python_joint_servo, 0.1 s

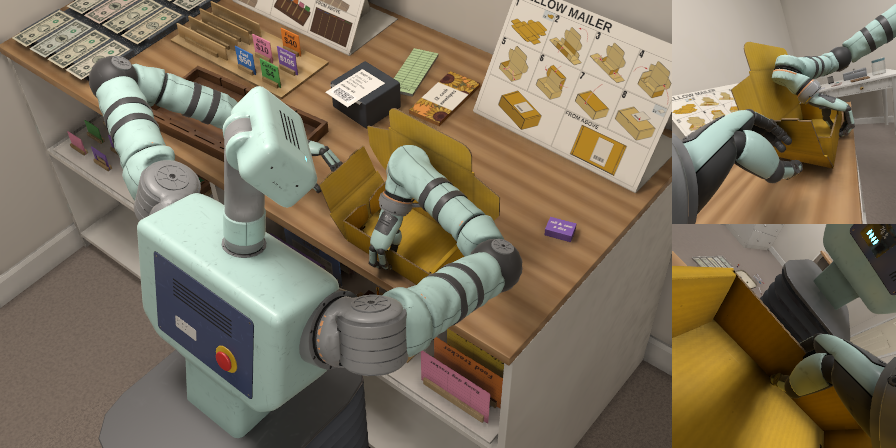R joints 82 24 -67 85 148 -124 -59, 399 2 815, 6 0 -100, -100 -2 -6, 0, tips 15 35 103, 20 45 103, 4 45 103. L joints 89 93 -104 118 2 33 87, 432 191 892, -17 -61 -77, -66 66 -37, 24, tips 13 -22 104, 18 -59 105, 4 -57 105. Torso joints 173. Base. Camera -508 -832 2230, 47 50 -72, 67 -74 -8
right.servo_j([1.429, 0.420, -1.166, 1.492, 2.585, -2.169, -1.025])
right.gripper.move(0.000)
right.move_thumb(0.015, 0.035, 0.103)
right.move_index(0.020, 0.045, 0.103)
right.move_middle(0.004, 0.045, 0.103)
left.servo_j([1.554, 1.619, -1.807, 2.062, 0.037, 0.574, 1.527])
left.gripper.move(0.024)
left.move_thumb(0.013, -0.022, 0.104)
left.move_index(0.018, -0.059, 0.105)
left.move_middle(0.004, -0.057, 0.105)
torso.move(0.173)
base.move(0.000, 0.000, 0.000)

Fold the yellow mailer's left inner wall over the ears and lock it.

right.servo_j([1.416, 0.416, -1.168, 1.483, 2.572, -2.169, -1.035])
right.move_thumb(0.017, 0.059, 0.090)
right.move_index(0.016, 0.031, 0.097)
right.move_middle(0.004, 0.039, 0.101)
left.servo_j([1.551, 1.590, -1.776, 2.032, -0.026, 0.644, 1.433])
left.gripper.move(0.029)
left.move_thumb(0.013, -0.019, 0.104)
left.move_index(0.018, -0.063, 0.105)
left.move_middle(0.004, -0.060, 0.105)
